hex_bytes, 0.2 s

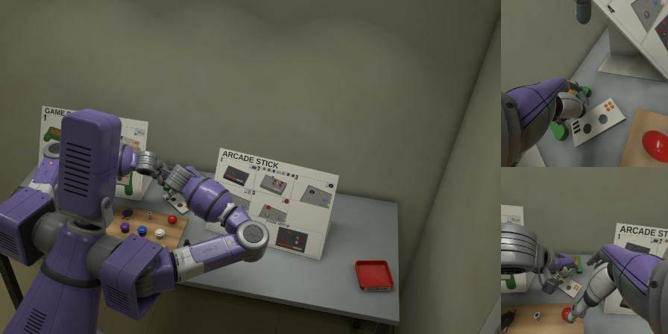R -194 1216 1350, -35 90 27, 55 -4 83, 70, tips 15 -11 124, 16 106 124, 6 43 74, -10 40 66. L -220 1354 1463, 1 100 0, -74 1 -67, 0, tips 33 -78 94, 29 -110 121, 5 -41 64, -10 -38 59. Base. Camera 1400, 2 64 77, 100 -4 0

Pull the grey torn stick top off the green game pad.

8008008008008008005917FE8818137F57BB8128008008008008008007E08077E08007FF7B9FFF800800800800800800800800800800800800800800800
